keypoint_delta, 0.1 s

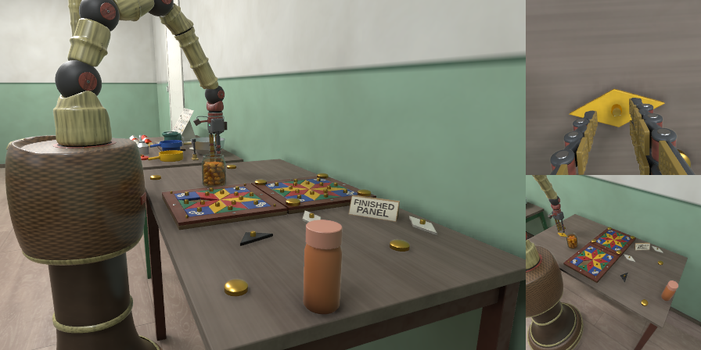R -201 308 1601, 0 100 -1, -37 0 93, 36. Base. Camera 371, 0 23 97, 100 0 0

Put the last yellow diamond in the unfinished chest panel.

R499515499500501502500500502 B500500500
